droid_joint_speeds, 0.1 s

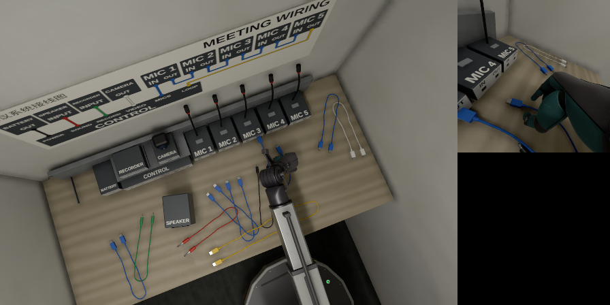R joints 6 101 206 -35 -84 96, 786 -179 51, 32 1 -95, -11 -99 -5, 13, tips 15 25 122, 15 70 123, 6 36 87, -8 31 78, -18 32 70. Torso joints 393. Base. Camera 669 118 1404, 17 -7 -98, -42 -91 0

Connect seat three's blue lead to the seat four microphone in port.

[0.09, -0.03, -0.043, 0.08, 0.38, -0.38, 0.86, 0.000, 0.000, 0.000, 0.000, 0.000, 0.000, 0.000, 0.000, 0.000, 0.000, 0.000, 0.000, 0.000, 0.000, 0.000, 0.000, 0.000, 0.000, 0.00]
